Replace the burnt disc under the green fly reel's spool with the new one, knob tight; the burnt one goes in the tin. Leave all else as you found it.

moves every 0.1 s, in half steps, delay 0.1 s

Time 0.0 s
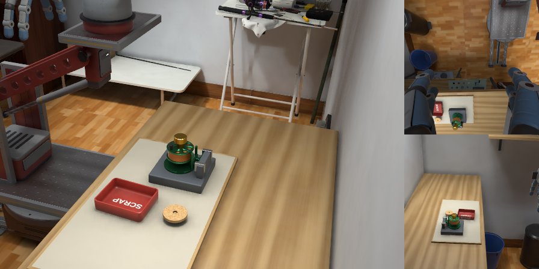C530 R407578492499600500530500595126t518426647i518574647m482574647r482426647e421458567

hold
R510500493500510500500t500504500i500496500m500496500r500504500
R525500483501528498500t500507500i500493500m500493500r500507500
R547500469501550498500t500510500i500490500m500490500r500510500
R565502457500572500500t500510500i500490500m500490500r500510500
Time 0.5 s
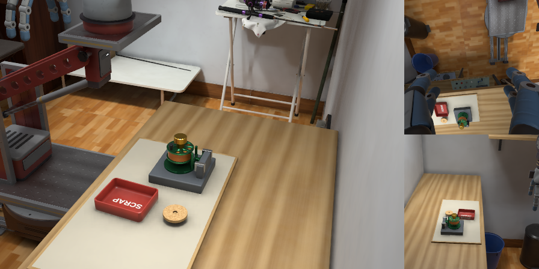C530 R411578489500600500542500591121t518431647i518568647m482568647r482432647e422458566

R580502449500586500500t500509500i500490500m500490500r500510500
R586502447500592500500t500507500i500489500m500489500r500511500
R586502445500596500500t500505500i500489500m500489500r500511500
R587504443498596499500t500505500i500489500m500489500r500511500
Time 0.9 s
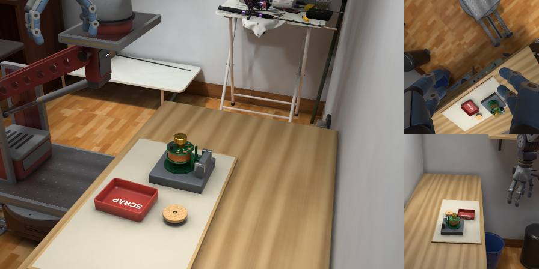C530 R428578479499600501587500549097t518443647i518556647m482556647r482444647e426461558

R587506443498598499500t500506500i500489500m500489500r500511500
R587508443498598499500t500507500i500489500m500489500r500511500
R585510442500600500500t500508500i500489500m500489500r500511500
R585510444500600500500t500509500i500489500m500489500r500511500
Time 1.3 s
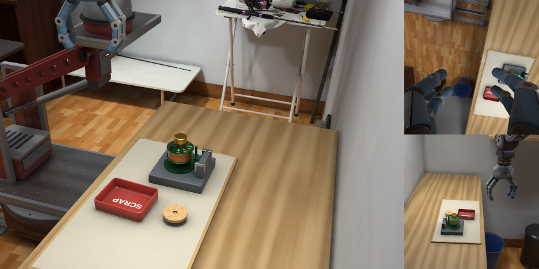C530 R449580465499600500596501472074t518451647i518541647m482541647r482459647e435467546

R586512445498600499500t500509500i500489500m500489500r500511500
R586514445498600499500t500509500i500495500m500495500r500505500
R585518444498602499500t500509500i500495500m500495500r500505500
R584522446498602499500t500509500
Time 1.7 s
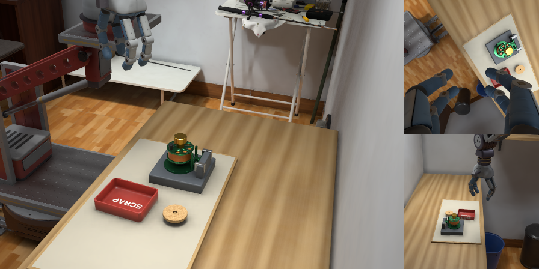C530 R465582455499600500560501420056t518461647i518533647m482533647r482467647e442473538

R575524451498594499500t500505500
R563524458500582500500
R547520469498564499500t500506499i500491498m500491498r500509498
R533516480498544499500t500503500i500500499m500500499r500500499
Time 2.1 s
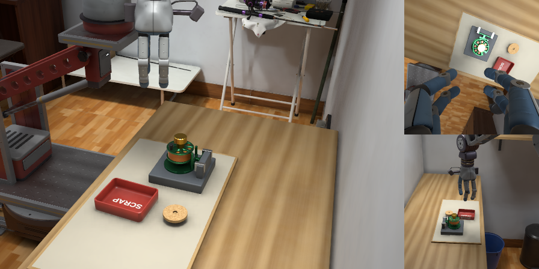C530 R481588445499600500496500400045t518468647i518529647m482529647r482471647e452485526

R518508489498526499500i500501500m500501500r500499500
R507504494t500499500
hold
hold
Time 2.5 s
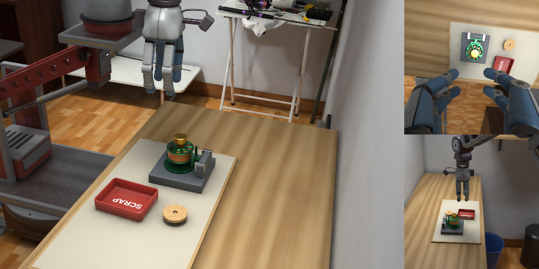C530 R483589443500600500484500401044t518470647i518530647m482530647r482470647e453487525

R500500500500504500500
R504508500500526500500
R510518498500552500500
R514526498500580500500
R519532497500602500500
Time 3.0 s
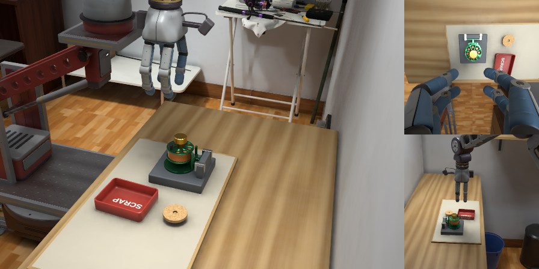C530 R484591443500600500460500408044t518470647i518530647m482530647r482470647e454488524

R521536496500612500500
R521536496500612500500
R520536496500612500500
R519536497500614500500
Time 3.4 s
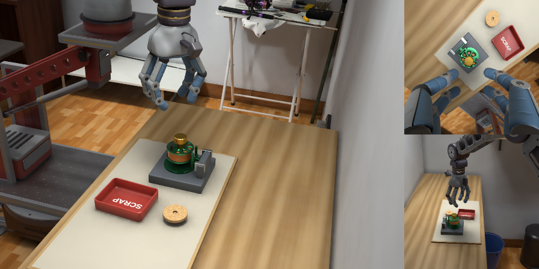C530 R488598443500600500410500456044t518470647i518530647m482530647r482470647e457492521

R519536497500614500500
R521534496499612502500
R520532496499606502500
R519530497498598499500
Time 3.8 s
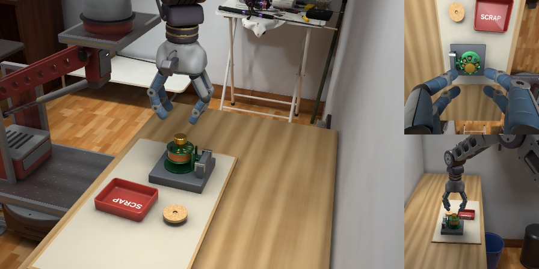C530 R493606442500600501410499544044t518470647i518530647m482530647r482470647e460498518

R512524499498578499500
R509518500500554500500
R505508498500528500500
hold
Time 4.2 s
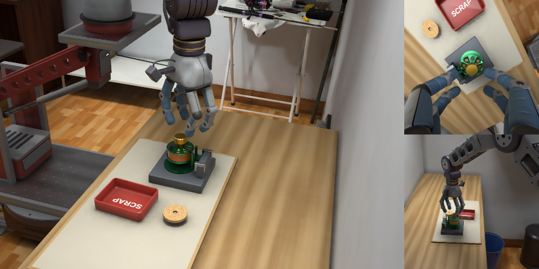C530 R495611441500600500442500582044t518470647i518530647m482530647r482470647e462500517

hold
hold
R499514502t500504500i500496500m500496500r500504500
R500528504t500507500i500493500m500493500r500507500
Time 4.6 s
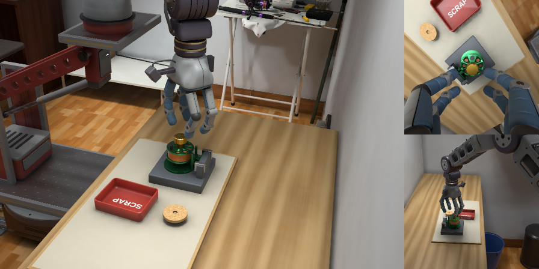C530 R496611441500600500444500583043t518470647i518529647m482529647r482471647e462500517

R500532504t500510500i500490500m500490500r500510500
R501522503t500511500i500489500m500489500r500511500
R500512500500498500500t500503499i500496499m500496499r500504499
R500504500500494500500t500506498i500490497m500490497r500510497
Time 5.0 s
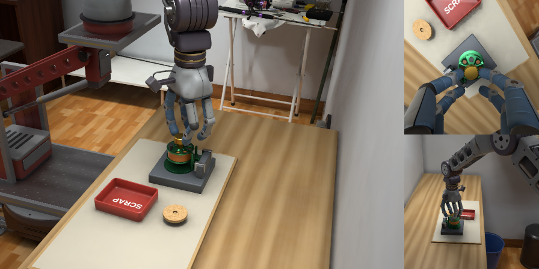C530 R496616442500600500443500582023t518480647i518520647m482519647r482481647e463502516

R499502502500482500500t500511496i500483494m500485494r500515494
R496500505500464500500t500513495i500480492m500482493r500518493
R490498507500428500500m500488495r500512495
R488500508500398500500t500514495i500480492m500492497r500508497
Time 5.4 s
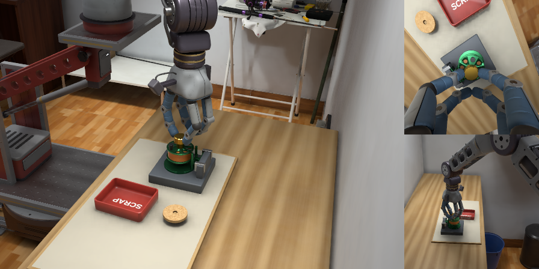C530 R495616443500600500428500570021t519481646i518518646m482506642r482494642e462502516

R484500506500382500500
R481500503500378500500
R480500500500378500500
R482500496500380500500
